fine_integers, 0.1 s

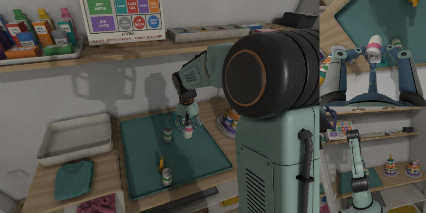R 460 -132 227, 1 -21 -98, 87 48 -9, 39, tips 0 -27 146, 24 14 146, -24 14 146. Base. Camera 52 178 730, 72 -29 -63, -37 -93 0
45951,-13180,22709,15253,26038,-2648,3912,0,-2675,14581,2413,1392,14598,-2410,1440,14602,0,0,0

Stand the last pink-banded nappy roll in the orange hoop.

42876,-16798,24129,17637,24777,-2826,2463,0,-1809,14255,1280,756,14139,-1260,752,14148,-8,-11,0
